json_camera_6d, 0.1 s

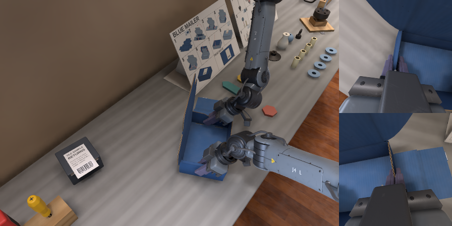R 156 32 1044, -59 41 69, 23 -74 64, 6. L 106 191 880, -49 49 73, 23 -73 64, 18. Base. Camera 1625, -1 -66 -75
{"right": {"position": [0.156, 0.032, 1.044], "rotation": [-0.772, -0.538, -0.338, 0.234, -0.735, 0.636], "gripper": 0.006}, "left": {"position": [0.106, 0.191, 0.880], "rotation": [-0.844, -0.476, -0.247, 0.225, -0.733, 0.642], "gripper": 0.018}, "base": [0.000, 0.000, 0.000]}

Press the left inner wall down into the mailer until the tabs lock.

{"right": {"position": [0.159, 0.034, 1.046], "rotation": [-0.761, -0.545, -0.353, 0.241, -0.742, 0.625], "gripper": 0.000}, "left": {"position": [0.105, 0.201, 0.890], "rotation": [-0.821, -0.498, -0.279, 0.225, -0.732, 0.643], "gripper": 0.009}, "base": [0.000, 0.000, 0.000]}
